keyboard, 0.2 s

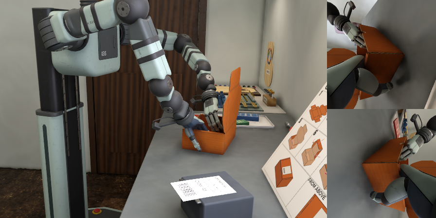R 126 372 968, 41 89 -20, 41 2 91, 26, tips 12 20 104, 16 59 105, 3 59 105, -11 59 102. L 209 368 1154, 43 89 -16, 32 2 95, 26, tips 12 -20 104, 18 -58 105, 4 -59 105, -10 -59 102. Base. Camera 390, 0 25 97, 100 -1 0

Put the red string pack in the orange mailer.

R> a2 r22 w2 i2 e1 j2 z8 thumb 0 -5 0 index 0 5 0 middle 1 5 0 ring 0 6 0 L> a1 r23 e1 j3 z8 thumb 0 6 0 index 1 -6 0 middle 1 -6 0 ring 0 -6 0
